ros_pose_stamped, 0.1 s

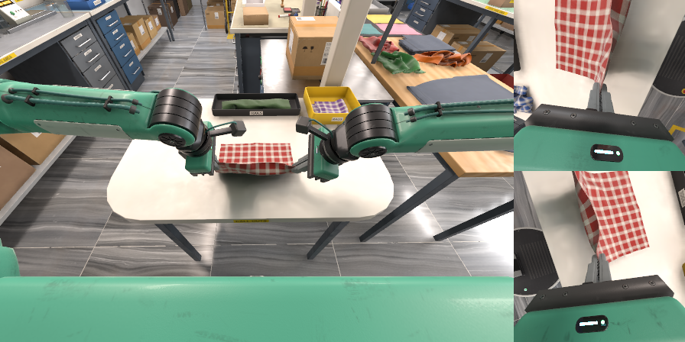R 445 -108 95, 30 41 -86, 95 -13 28, 2. L 451 112 101, 31 -8 -95, -95 -2 -31, 2. Base. Head 0 52. Camera 130 0 489, 61 0 -79, 0 -100 0
right_pose: {position: {x: 0.4454, y: -0.1085, z: 0.0948}, orientation: {x: -0.706, y: -0.657, z: -0.260, w: 0.047}}
right_gripper: {position: 0.0020}
left_pose: {position: {x: 0.4511, y: 0.1121, z: 0.1007}, orientation: {x: -0.700, y: 0.695, z: -0.143, w: 0.081}}
left_gripper: {position: 0.0019}
base: {forward: 0.0000, left: 0.0000, turn_left: 0.000}
head: {pan: -0.001, tilt: 0.908}

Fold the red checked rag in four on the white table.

right_pose: {position: {x: 0.4338, y: -0.1081, z: 0.0881}, orientation: {x: -0.706, y: -0.657, z: -0.260, w: 0.047}}
right_gripper: {position: 0.0000}
left_pose: {position: {x: 0.4392, y: 0.1121, z: 0.0941}, orientation: {x: -0.700, y: 0.695, z: -0.142, w: 0.081}}
left_gripper: {position: 0.0000}
